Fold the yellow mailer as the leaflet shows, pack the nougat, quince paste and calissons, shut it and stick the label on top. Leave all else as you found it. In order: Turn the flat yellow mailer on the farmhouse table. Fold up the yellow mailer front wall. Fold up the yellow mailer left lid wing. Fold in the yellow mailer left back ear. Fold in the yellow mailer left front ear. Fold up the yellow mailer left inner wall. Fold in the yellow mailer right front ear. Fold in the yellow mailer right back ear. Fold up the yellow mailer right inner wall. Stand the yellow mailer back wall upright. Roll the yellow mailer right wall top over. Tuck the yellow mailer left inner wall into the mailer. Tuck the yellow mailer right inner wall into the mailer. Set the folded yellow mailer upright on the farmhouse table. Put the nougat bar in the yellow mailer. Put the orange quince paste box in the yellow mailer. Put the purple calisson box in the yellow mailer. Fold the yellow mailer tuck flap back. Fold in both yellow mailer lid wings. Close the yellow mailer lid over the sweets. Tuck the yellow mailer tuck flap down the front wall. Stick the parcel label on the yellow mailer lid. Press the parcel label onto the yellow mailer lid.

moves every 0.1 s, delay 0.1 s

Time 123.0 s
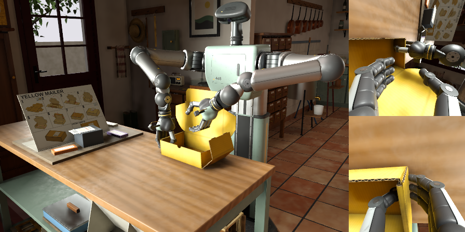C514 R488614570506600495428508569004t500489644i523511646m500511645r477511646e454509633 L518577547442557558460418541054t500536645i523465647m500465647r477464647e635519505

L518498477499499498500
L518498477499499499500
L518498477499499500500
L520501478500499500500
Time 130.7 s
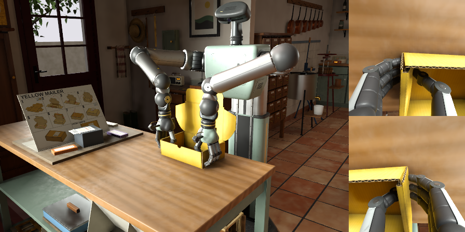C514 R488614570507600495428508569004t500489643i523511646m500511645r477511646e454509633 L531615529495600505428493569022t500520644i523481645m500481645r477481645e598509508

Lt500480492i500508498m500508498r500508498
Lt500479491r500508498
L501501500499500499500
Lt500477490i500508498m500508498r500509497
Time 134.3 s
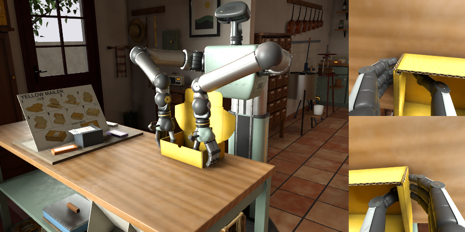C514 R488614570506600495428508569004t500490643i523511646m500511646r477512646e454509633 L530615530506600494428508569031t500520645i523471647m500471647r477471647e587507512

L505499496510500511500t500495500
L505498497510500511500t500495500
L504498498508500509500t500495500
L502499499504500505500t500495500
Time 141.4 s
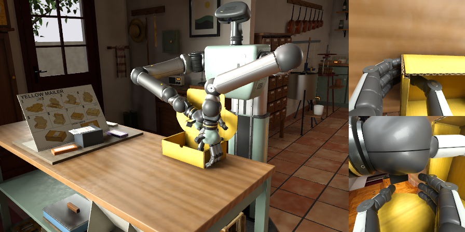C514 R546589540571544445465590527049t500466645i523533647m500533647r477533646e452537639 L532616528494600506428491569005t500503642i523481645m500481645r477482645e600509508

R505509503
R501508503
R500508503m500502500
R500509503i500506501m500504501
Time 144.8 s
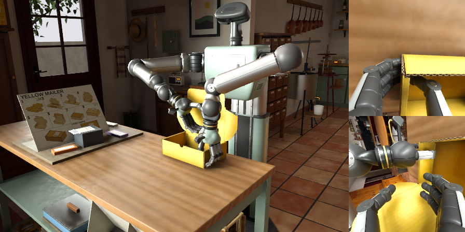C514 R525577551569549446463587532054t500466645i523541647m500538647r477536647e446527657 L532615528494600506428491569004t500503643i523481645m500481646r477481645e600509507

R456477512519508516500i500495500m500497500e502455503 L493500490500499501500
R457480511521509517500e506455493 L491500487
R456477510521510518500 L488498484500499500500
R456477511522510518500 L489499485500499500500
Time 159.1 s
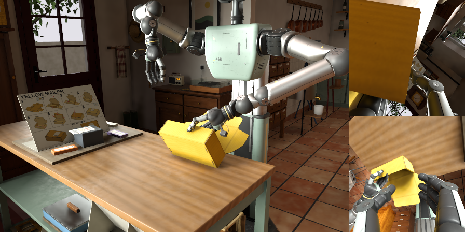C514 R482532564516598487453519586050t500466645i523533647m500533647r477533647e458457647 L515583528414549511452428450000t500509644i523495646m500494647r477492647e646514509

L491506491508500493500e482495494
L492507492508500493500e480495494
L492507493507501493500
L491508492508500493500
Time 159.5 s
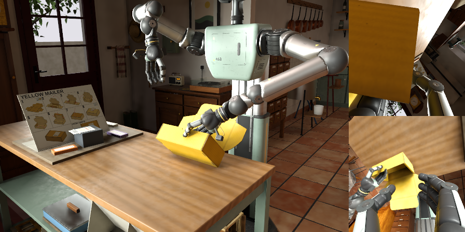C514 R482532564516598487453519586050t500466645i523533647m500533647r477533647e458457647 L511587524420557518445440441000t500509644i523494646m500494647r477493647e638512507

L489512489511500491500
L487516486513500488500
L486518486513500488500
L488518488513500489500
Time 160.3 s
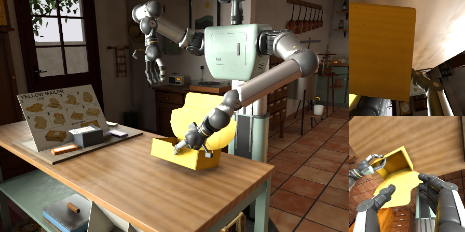C514 R481532564516598487453519586050t500466645i523533647m500533647r477533647e458457647 L502601514440569540432483428000t500509644i523494646m500494647r477493646e612514506

L496513496507500493500
L497510498506500495500
L499505504503499497500
L501501511
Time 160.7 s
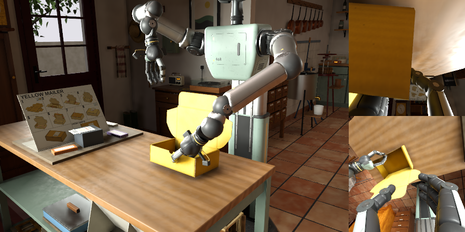C514 R481532564516598487453519586050t500466645i523533647m500533647r477533647e458457647 L500608512448571548431499427000t500509644i523494646m500494647r477494646e600517509

L502499517499499500500
L502499520500498500500
L502499521
L502499520500498501500
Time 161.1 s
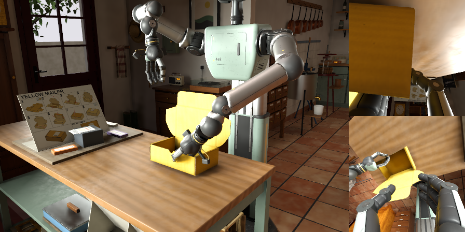C514 R482532564516598487453519586050t500466645i523533647m500533647r477533647e458457647 L501608519448571547433500426000t500509644i523494646m500494647r477494646e603518509

L501499517
L502499514500499500500
L501498509
hold
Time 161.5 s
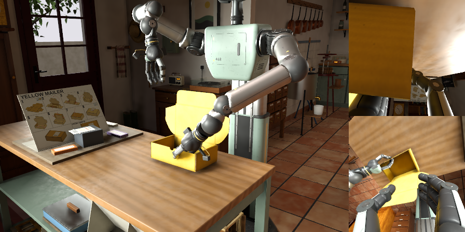C514 R481532564516598487453519586050t500466645i523533647m500533647r477533647e458457647 L501608526447571546434499425000t500509644i523493646m500494647r477494646e606519508

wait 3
L501499501
hold
L502499501
hold
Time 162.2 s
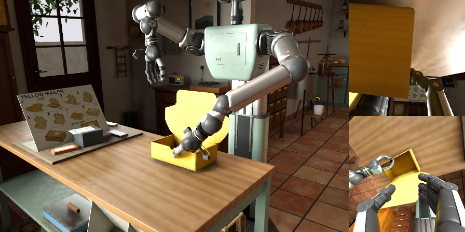C514 R481532564516598487453519586050t500466645i523533647m500533647r477533647e458457647 L501608526447571546434499425000t500509644i523493646m500494647r477494646e607519508

hold
hold
L500502501
L500504501
L501505501
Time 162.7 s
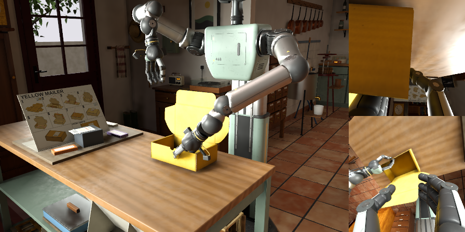C514 R481532564516598487453519586050t500466645i523533647m500533647r477533647e458457647 L501609526447571546434499425000t500509644i523493646m500494647r477494646e607519508

L501504501
L501502501
hold
hold
Lt500492497i500503499m500505498r500504498
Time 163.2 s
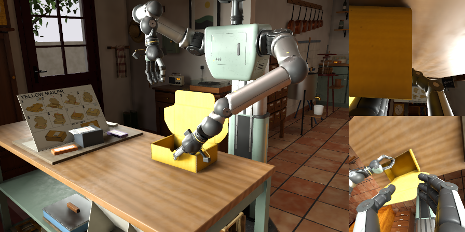C514 R481532564516598487453519586050t500466645i523533647m500533647r477533647e458457647 L502610526447571546434499425000t500511645i523492646m500493647r477494646e606520509

Lt500501500i500501500m500501500r500501500
Li500499500m500499500r500499500
hold
Lt500500499i500499500m500499500r500499500
Lt500501500i500498500m500499500r500498500
Lt500505500i500495500m500494500r500494500
Lt500510500i500491500m500489499r500490500
L500499501t500512500i500489500m500487499r500488500
Lt500513500i500488500m500487500r500487500
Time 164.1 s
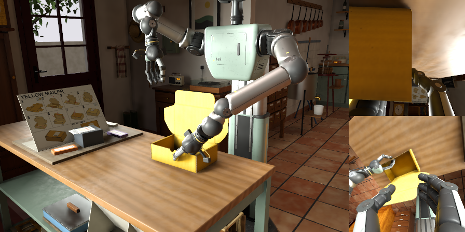C514 R481532564516598487453519586050t500466645i523533647m500533647r477533647e458457647 L502610526447571546434499425009t500515645i523487646m500488647r477489646e606521509

Lt500512500i500488500m500488500r500487500
Lt500508500
hold
hold
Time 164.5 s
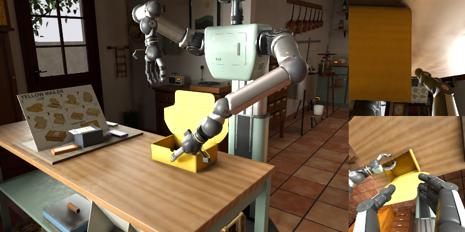C514 R481532564516598487453519586050t500466645i523533647m500533647r477533647e458457647 L501610526446571546434499425037t500528645i523474646m500474646r477474646e606521509

hold
hold
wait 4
L503493499
L507483496
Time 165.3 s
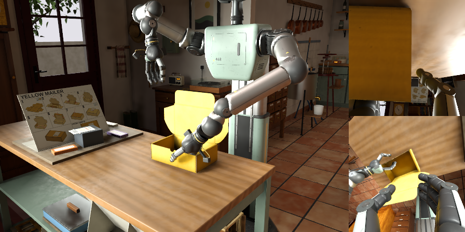C514 R481532564516598487453519586050t500466645i523533647m500533647r477533647e458457647 L502610526447571546434499425040t500530645i523472647m500472646r477472646e606521509

L510476494
L511474493e510483495
L513467492
L516455489
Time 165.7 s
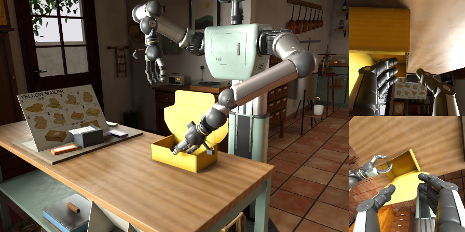C514 R482532564516598487453519586050t500466645i523533647m500533647r477533647e458457647 L505600523446571546434499425040t500530645i523472647m500472646r477472646e611515506

L520449487499501500500
L523449487497503499500
L527454488491508498500
L532462490484513497500
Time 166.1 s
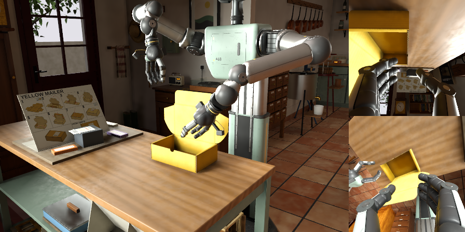C514 R482532564516598487453519586050t500466645i523533647m500533647r477533647e458457647 L514579516448573544432496427040t500530645i523472647m500472646r477472646e622503504

L535468491480517496500
L537470491478519496500
L537471492477519496500e515465505
L538471492477518496500e516468507
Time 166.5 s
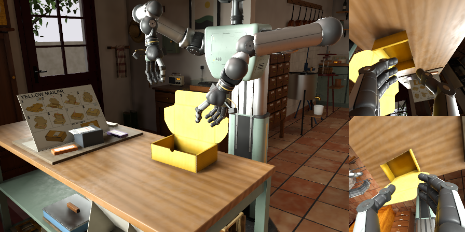C514 R481532564516598487453519586050t500466645i523533647m500533647r477533647e458457647 L530565511460586531416480449040t500530645i523472647m500472646r477472646e630488505

L538472492477518495500e517472508
L538473492478519495500
L538471492477519495500
L538472492477518496500
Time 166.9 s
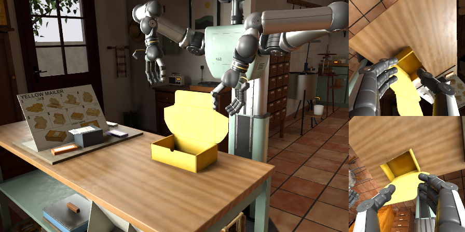C514 R482532564516598487453519586050t500466645i523533647m500533647r477533647e458457647 L546553506470595510405472483041t500530645i523472647m500472646r477472646e640476508

L538472492477518496500e526483514
L539472492477518495500e527481517
L539471492477518495500e530486519
L538472492477518495500e533496518
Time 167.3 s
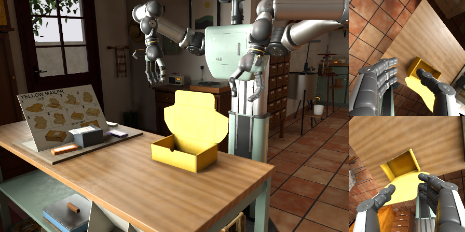C514 R482532564516598487453519586050t500466645i523533647m500533647r477533647e458457647 L563541501474595484404477519041t500530645i523472647m500472646r477472646e653469514

L529479494482514496500
L514490498492507498500
hold
hold
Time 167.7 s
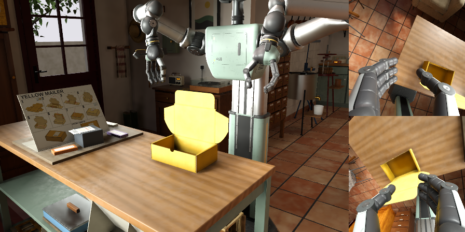C514 R482532564516598486453519586050t500466645i523533647m500533647r477533647e458457647 L573533498473591469409486538040t500530645i523472647m500472646r477472646e665470520

L499499501
B499496497
B496486489
B491472479
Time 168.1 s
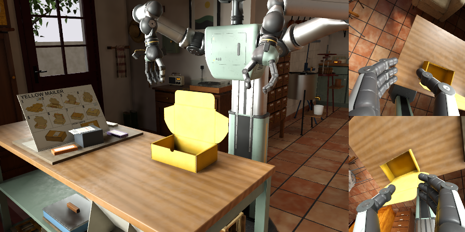C514 R481532565515598487453519586050t500466645i523533647m500533647r477533647e458457648 L572534498473591470409486539041t500530645i523472647m500472646r477472646e664470520

B487460469
B484450461
B482446458
B482447458
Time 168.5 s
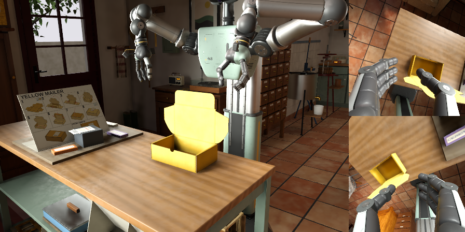C514 R463532594514598485462519591050t500466645i523533647m500533647r477533647e450457675 L547533518470591472413486548040t500530645i523472647m500472646r477472646e644469528

B485453462
B488462470
B492475480
B496490491
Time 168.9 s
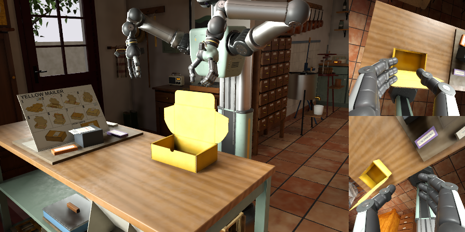C514 R448532626513598483472520594050t500466645i523533647m500533647r477533647e443457709 L524533542468591475419486556040t500530645i523472647m500472646r477472646e620470542

hold
hold
hold
hold
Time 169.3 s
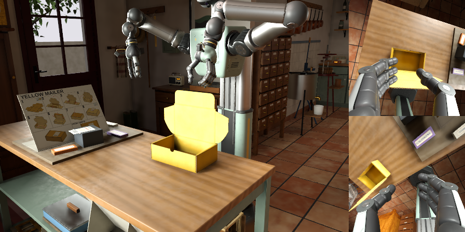C514 R449532625512598484472519594050t500466645i523533647m500533647r477533647e443457713 L523534541467591476419486557040t500530645i523472647m500472646r477472646e617470544

hold
hold
hold
hold
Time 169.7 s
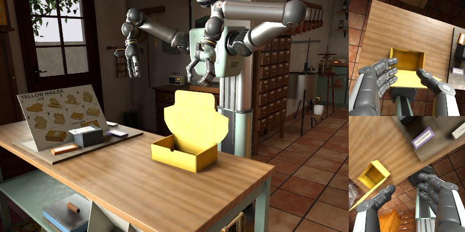C514 R448532627512598483473520594050t500466645i523533647m500533647r477533647e443457713 L522533543467591476419486557040t500530645i523472647m500472646r477472646e617470544

R489499504499514497500t500498500i500501500m500501500r500501500e500498510
R476499510498528495500t500495500i500504500m500504500r500504500e498502521
R470499514497533494500e495510523
R470500514497533493500e494514521
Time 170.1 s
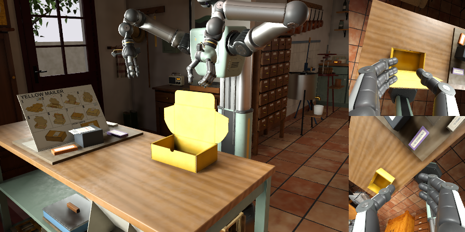C514 R441532629512597478500522598054t500463645i523535647m500535647r477535647e443457718 L523534542467591476419486557040t500530645i523472647m500472646r477472646e617470544

R471500513498533493500i500502500m500502500
R472500512498533493500
R472499512498533493500
R472499513498533492500
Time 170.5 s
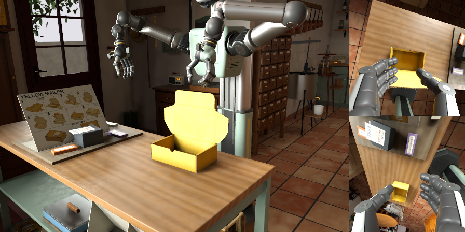C514 R428532634510595469550523584058t500461645i523537647m500537646r477537647e441463728 L523533542467591476419486557040t500530645i523472647m500472646r477472646e617470544

R471500514498532492500
R470500514498533492500
R470500515498533491500
R472499515497532491500e500507513
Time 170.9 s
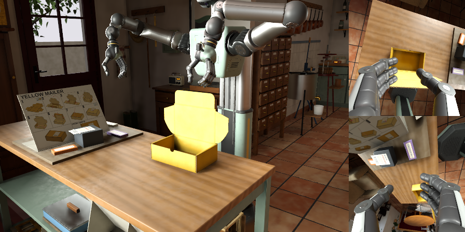C514 R415532640505592462586516549059t500461645i523537647m500537646r477537647e440468735 L523533542467591476419486557040t500530645i523472647m500472646r477472646e617470544

R471499515497532491500 L501499501
R472499515497531490500
R472500515497531490500
R471499516497532490500
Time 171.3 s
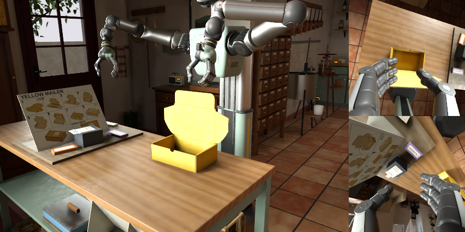C514 R402532647499590457600502502059t500461645i523537647m500537646r477537647e440472741 L523533542467591476419486557040t500530645i523472647m500472646r477472646e617470544

R472499516496532490500
R472499517496532489500
R472499518496531489500
R472499518496531490500e500504503
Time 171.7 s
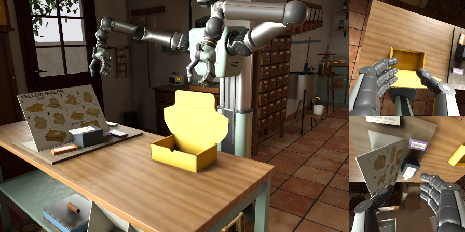C514 R389532654492588453588484456059t500461645i523537647m500537646r477537647e440476745 L523533543467591476419486557040t500530645i523472647m500472646r477472646e617470544

R472500518495531490500e501502504
R473499517495531489500
R473499519495532489500
R473499519495531489500
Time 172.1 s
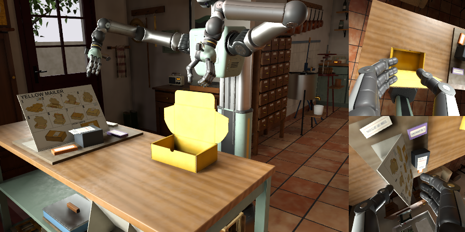C514 R376532662485586452554467423059t500461645i523537647m500537646r477537647e441478747 L523533543467591476419486557040t500530645i523472647m500472646r477472646e617470544

R473499519494531489500
R473499520494531489500
R474499520494531490500
R475499521493531490500
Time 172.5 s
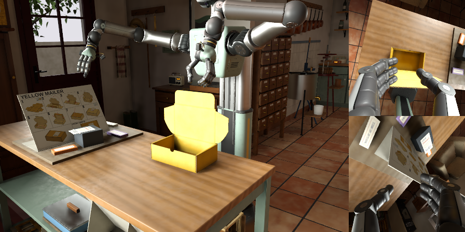C514 R365532670478585453513455412059t500461645i523537647m500537646r477537647e440480747 L522533543467591476419486557040t500530645i523472647m500472646r477472646e617470544

R475499521493531490500
R475501521494530490500
R478508517495527492500
R482518514497523494500
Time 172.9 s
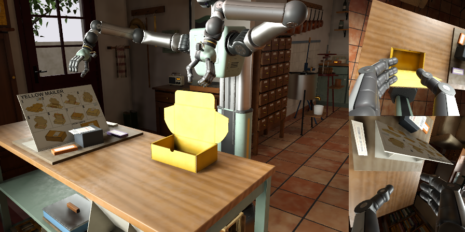C514 R353532679471585456465448422059t500461645i523537647m500537646r477537647e439481745 L523533543467591476419486557040t500530645i523472647m500472646r477472646e617470544

R488531510501516496500e496507491
R493542506505510499500
R498552503507505501500
R502560501509501502500
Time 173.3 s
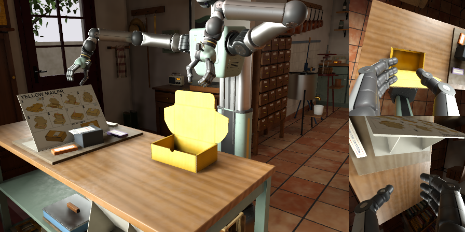C514 R347549684465588467442452434059t500461645i523537647m500537646r477537647e438485743 L523533543467591476419486557040t500530645i523472647m500472646r477472646e617470544

R505561499509500501500
R511559498508499499500
R524554497506497494500
R538548495504496489500e497513490
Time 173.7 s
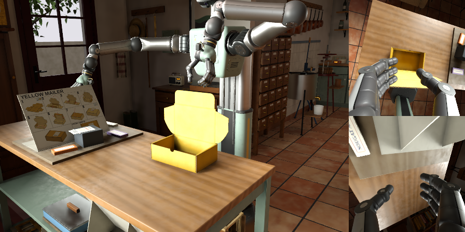C514 R349573684467591476442460429059t500461645i523537647m500537646r477537647e436495739 L522533543467591476419486557040t500530645i523472647m500472646r477472646e617470544

R543551492504495488500
R542541493503495487500
R527523496502497492500
R510505499
